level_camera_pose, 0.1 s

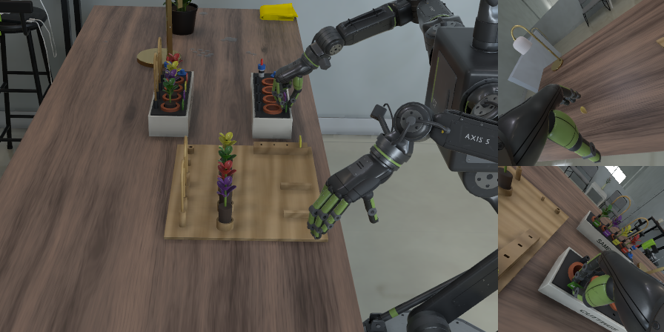R 134 915 2017, -5 100 4, -100 -5 0, 2, tips 15 37 124, 24 54 126, 7 54 126, -10 43 56, -22 41 51. L 192 749 1144, -1 100 0, 96 0 28, 96, tips 15 12 123, 21 -106 124, 4 -106 125, -13 -107 122, -28 -104 102. Base. Camera 1008, 1 49 87, 100 -3 0
R533729754495600504400495500002t500500500i500500500m500500500r500500500l500500500 L548687536499600500596500528096t500500500i500500500m500500500r500500500l500500500 B500500500

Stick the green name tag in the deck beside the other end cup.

R533729754495600504400495500014t500494500i500510500m500508500r500499502l500499501
